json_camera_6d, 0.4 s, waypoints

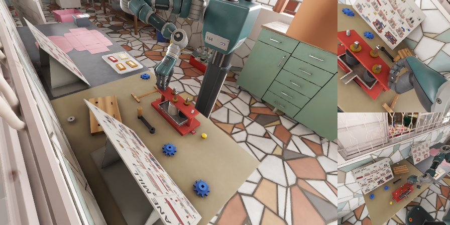R -19 -131 796, -10 71 70, -59 53 -62, 21, tips 14 28 124, 24 63 126, 6 65 125, -10 43 55, -22 42 51. Base. Camera 592, 11 -70 -71
{"arm": {"position": [-0.019, -0.131, 0.796], "rotation": [0.804, 0.473, -0.361, -0.586, 0.525, -0.617], "gripper": 0.021, "thumb": [0.014, 0.028, 0.124], "index": [0.024, 0.063, 0.126], "middle": [0.006, 0.065, 0.125], "ring": [-0.010, 0.043, 0.055], "little": [-0.022, 0.042, 0.051]}, "base": [0.000, 0.000, 0.000]}

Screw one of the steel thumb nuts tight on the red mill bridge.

{"arm": {"position": [-0.020, -0.131, 0.797], "rotation": [0.277, 0.703, -0.655, -0.955, 0.125, -0.270], "gripper": 0.006, "thumb": [0.015, 0.045, 0.119], "index": [0.022, 0.056, 0.123], "middle": [0.006, 0.058, 0.122], "ring": [-0.010, 0.043, 0.056], "little": [-0.022, 0.041, 0.051]}, "base": [0.000, 0.000, 0.000]}
